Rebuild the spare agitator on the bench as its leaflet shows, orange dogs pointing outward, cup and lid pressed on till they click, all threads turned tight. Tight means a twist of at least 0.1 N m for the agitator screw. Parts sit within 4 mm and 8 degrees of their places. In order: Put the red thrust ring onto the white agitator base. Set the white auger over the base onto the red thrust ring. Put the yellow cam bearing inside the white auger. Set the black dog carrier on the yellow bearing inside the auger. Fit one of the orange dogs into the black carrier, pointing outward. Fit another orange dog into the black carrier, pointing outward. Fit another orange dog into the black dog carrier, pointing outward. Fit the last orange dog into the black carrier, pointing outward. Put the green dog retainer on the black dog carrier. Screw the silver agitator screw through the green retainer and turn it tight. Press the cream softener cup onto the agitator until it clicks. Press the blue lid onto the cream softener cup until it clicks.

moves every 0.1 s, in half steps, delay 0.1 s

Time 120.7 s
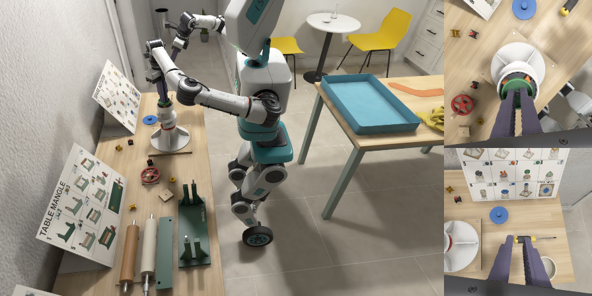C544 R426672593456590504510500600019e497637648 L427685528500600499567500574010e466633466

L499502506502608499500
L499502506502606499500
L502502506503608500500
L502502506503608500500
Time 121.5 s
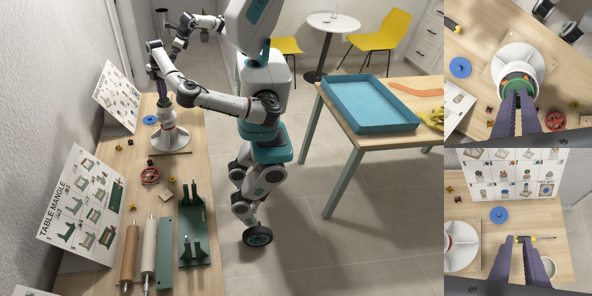C544 R426672593456590504510500600019e497637648 L426685528500600500570500429010e465635466

L507502505500608497500
L507502505502606499500
L507502502502606499500
L507502502500608497500
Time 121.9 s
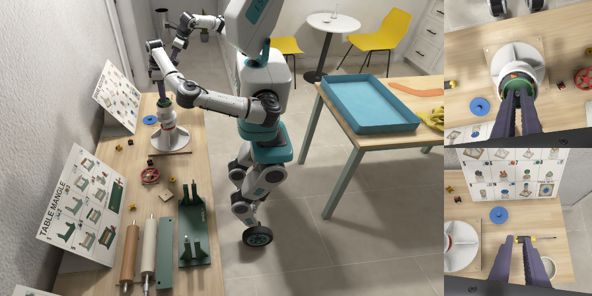C544 R426672593456590504510500600019e497637648 L426685528499600500496500400010e465636467

L507502502499608498500
L506502501499600498500
L506502501499562498500
L506502501499522498500
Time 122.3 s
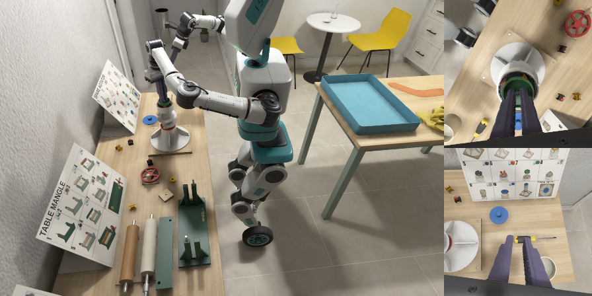C544 R426672593456590504510500600019e497637648 L426685528500600500429500429010e465637467

hold
hold
L500500500500500500500
hold
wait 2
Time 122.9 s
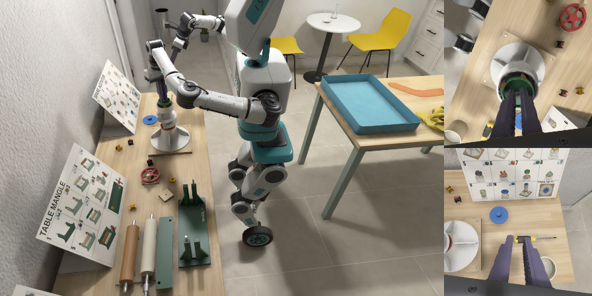C544 R426672593456590504510500600019e497637648 L426685528500600500426500433010e465637467

L500500500500500500510
L500500500500500500508
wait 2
L500500500500496500500
L503500500499458498500
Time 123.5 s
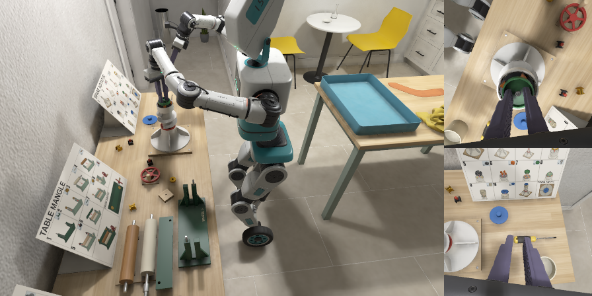C544 R426672593456590504510500600019e497637648 L426685529500600500426500433018e465637467

L504500499499412498500
L503500498500390500500
L502500499500384500500
L500500500500384500500
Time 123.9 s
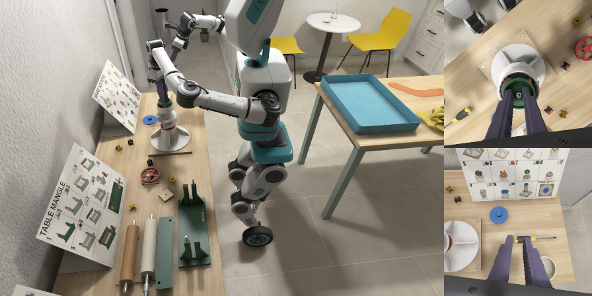C544 R426672593456590504510500600019e497637648 L426685528500600500483500401018e465636467

L500500500500384500500
L500500500500382500500
L500500500500382500500
L500500500500384500500
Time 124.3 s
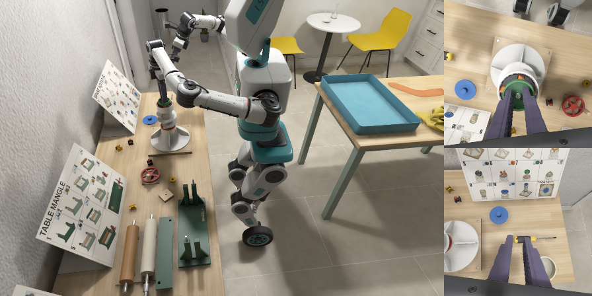C544 R426672593456590504510500600019e497637648 L426685528500600500566499425018e465635467

L500500500500384500500
L500500500500384500500
L500500500500384500500
L500500500500382500500
